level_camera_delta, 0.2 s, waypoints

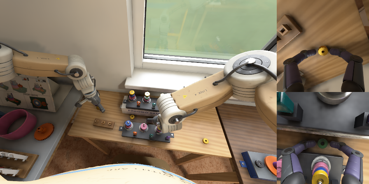R 111 583 249, 2 91 41, 100 0 -4, 35, tips 0 -26 130, 0 26 130. L -232 580 326, 1 100 0, -73 0 68, 33, tips 0 25 130, 0 -24 131. Base. Camera 584, 0 79 61, 100 0 0

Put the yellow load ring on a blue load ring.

R500500499500500500498t500504500i500498500 L500500500500500500499t500500500i500500500 B500500500
